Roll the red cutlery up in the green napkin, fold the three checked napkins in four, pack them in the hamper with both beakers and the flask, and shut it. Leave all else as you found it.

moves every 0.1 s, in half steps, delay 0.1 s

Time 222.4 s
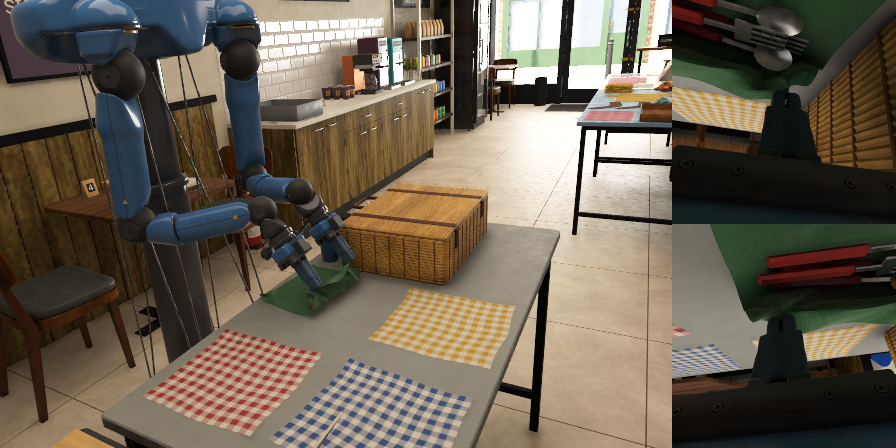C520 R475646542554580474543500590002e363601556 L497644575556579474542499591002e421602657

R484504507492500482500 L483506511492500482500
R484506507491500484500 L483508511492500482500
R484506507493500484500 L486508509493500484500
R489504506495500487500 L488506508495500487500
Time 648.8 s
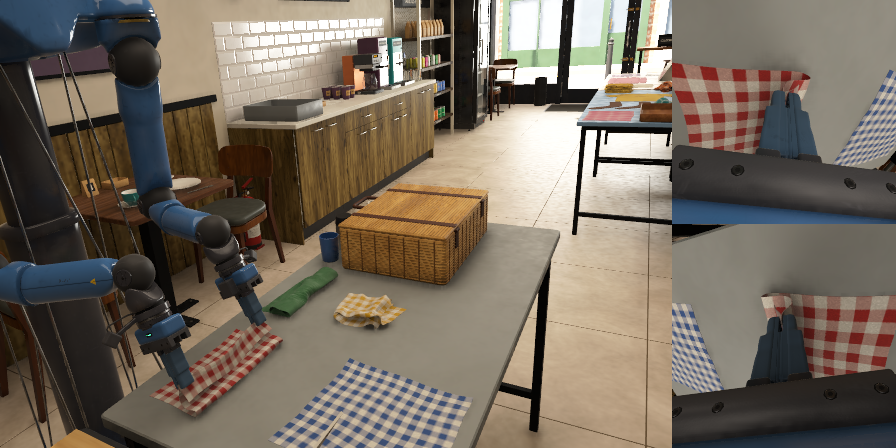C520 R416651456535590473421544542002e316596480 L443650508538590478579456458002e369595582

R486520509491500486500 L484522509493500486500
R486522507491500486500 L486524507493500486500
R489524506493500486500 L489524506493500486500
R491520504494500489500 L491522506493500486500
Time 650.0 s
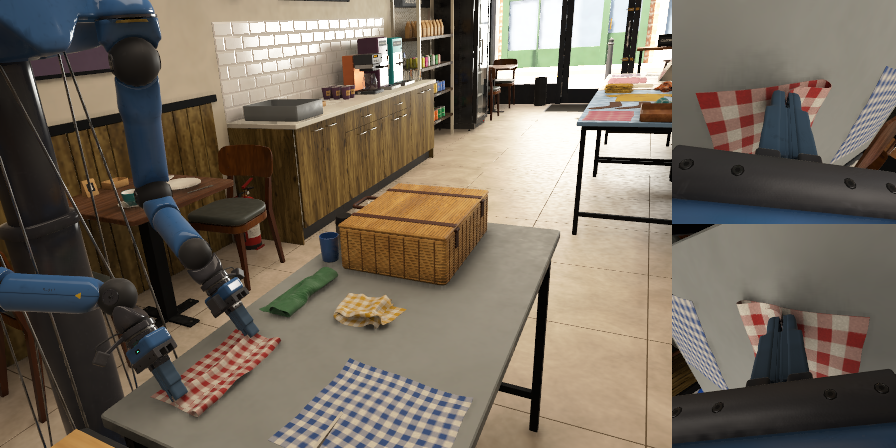C520 R411659459551578464430562537002e304594479 L439659511554578469569438464002e363593593

R511488494 L511490494
R512490492500500500534 L511488494500500500531
R511490494 L511488494
R509490496 L509492496
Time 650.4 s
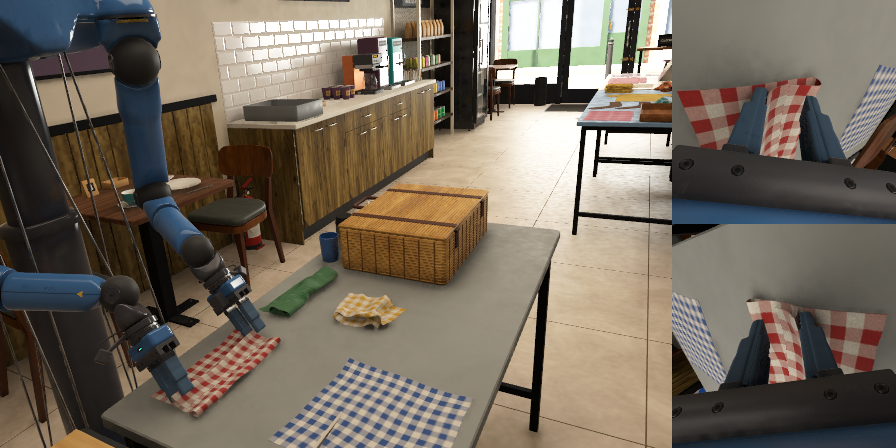C520 R413657457551578464431562537038e305594479 L441657510554578468569438464041e364593592

L507494497
hold
hold
R493492503506500509500 L493492503506500509500
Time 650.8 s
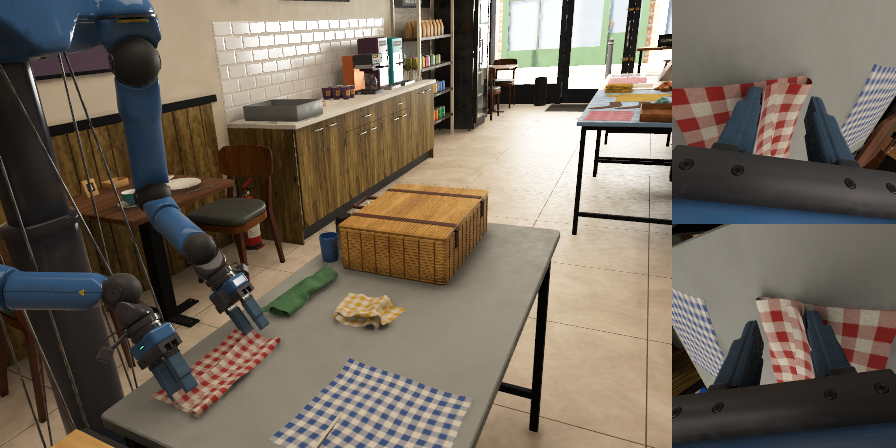C520 R415656457551578464430562537044e306594479 L442656509554578469570438464044e364593591

R487484505512500519500 L486486507512500519500
R486480507515500524500 L484482507515500524500
R486482509517500526494 L486480507517500526494
R491484506517500528500 L491482504517500528500
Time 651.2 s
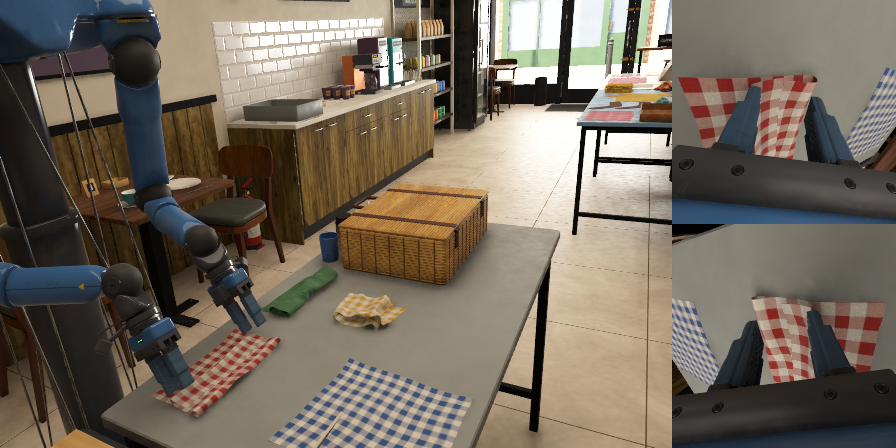C520 R412652458539588472423548542044e310595480 L439652510542588476577452459044e367594587

R500484502517498528484 L498484500516500530484
R509486498519498528500 L506486493516500530500
R513488495519500528490 L513488488517500528490
R518488494517500528500 L515490489517500528500
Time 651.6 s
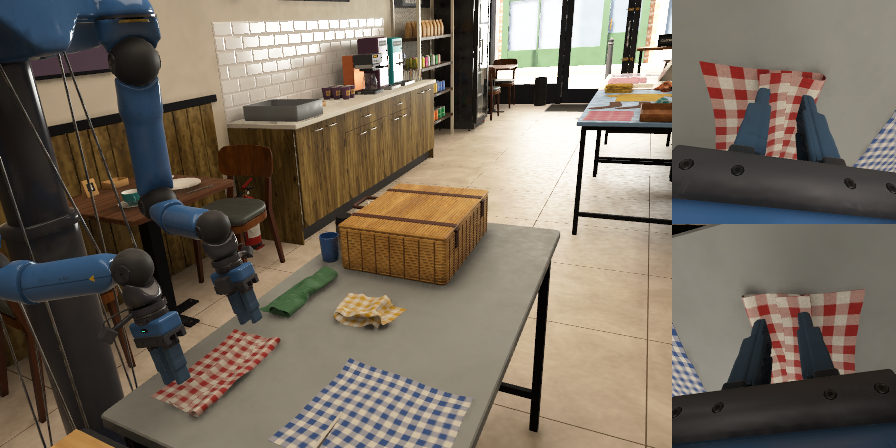C520 R412649459522596483415527545028e320596480 L439649510524596486585472455028e372596578

R518488494517500528494 L515488489515500528493
R515488495513500523500 L515488489513500525500
R511490496510500519500 L510490492510500519500
R505494497506500509500 L505494497506500509500
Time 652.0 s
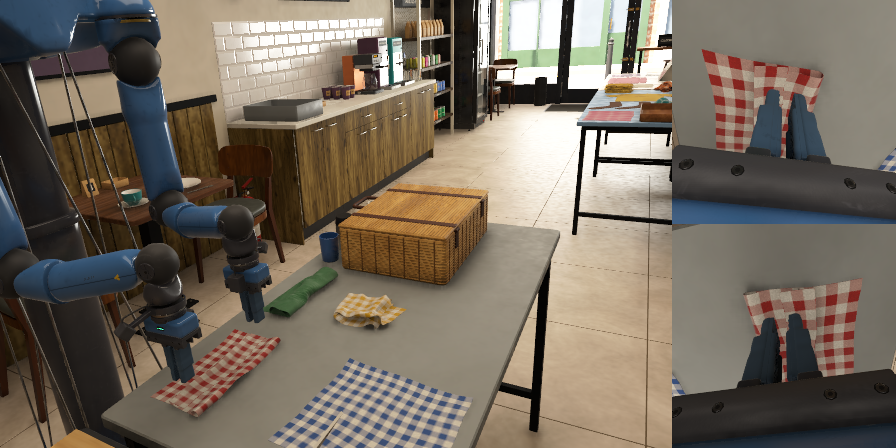C520 R416647457502600495412504547012e336595476 L442647508504600497588496453012e384595566

hold
hold
hold
R498526498502500502500 L500526500502500502500
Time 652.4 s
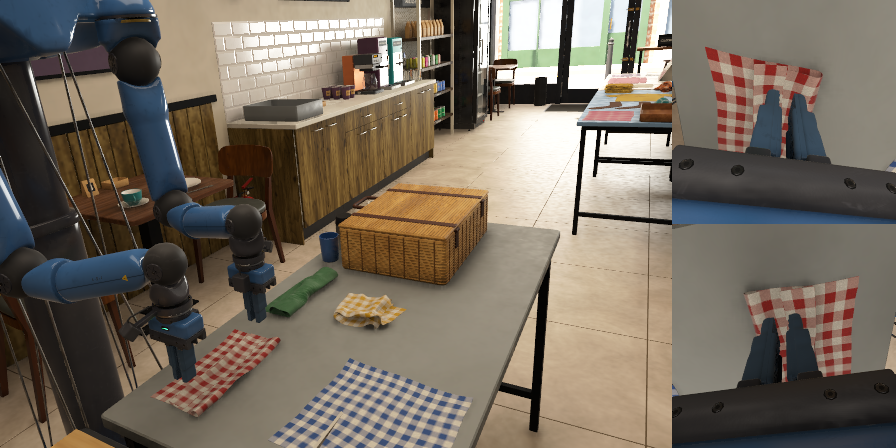C520 R416646457498600498412499547012e340595475 L443646507499600500588501453012e387595563

R499552496503500505500 L502552500501500504500
R499554496503500503500 L502554500501500504500
R500544498 L502546500
R500534500 L500534502
